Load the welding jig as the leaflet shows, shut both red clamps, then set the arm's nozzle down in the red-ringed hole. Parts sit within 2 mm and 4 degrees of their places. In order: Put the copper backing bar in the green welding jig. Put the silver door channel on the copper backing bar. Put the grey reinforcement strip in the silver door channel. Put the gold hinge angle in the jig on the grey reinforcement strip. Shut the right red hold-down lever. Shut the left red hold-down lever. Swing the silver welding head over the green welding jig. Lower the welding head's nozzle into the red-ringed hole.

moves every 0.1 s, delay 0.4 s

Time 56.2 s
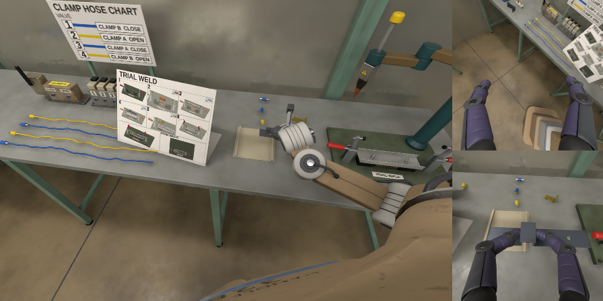C550 R552634382511565576599500485019t500482645i500518646e591600291 L367552246468573560576482563126t500575646i500426647e392508150 E472550

R556499475e520485457
R555500476e523479464
R556501476e524475467
R554502478e521475472
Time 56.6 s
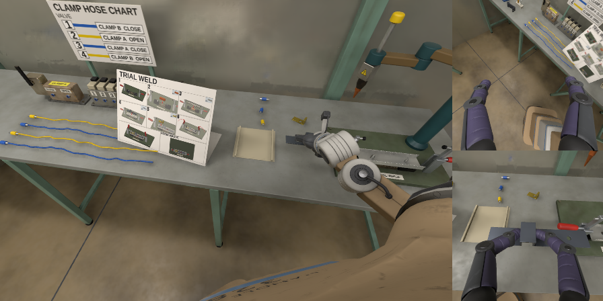C550 R574632372511564576599500485019t500482645i500518646e602599270 L366552246468573560576482563126t500575646i500426647e392508151 E472550

R555503478e516477473
R555504480e505486476
R556506482e497496481
R557508483t500521491i500468483e496498488
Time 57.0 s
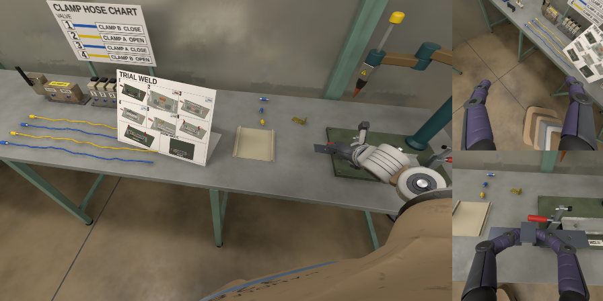C550 R594633363511564576599500485019t500482645i500518646e611592254 L366552247468573560576482563126t500575646i500426647e392508151 E472550

R556510487
R555512493
R548516504
R538517515
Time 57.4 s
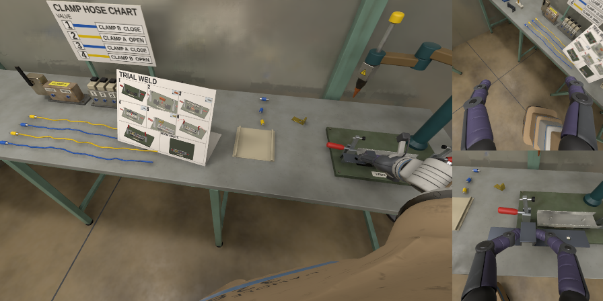C550 R619635354511564576599500485019t500482645i500518646e614585244 L366552247468573560576482563126t500575646i500426647e392508151 E472550

R525516528
R514514536
R507512541
R505510539
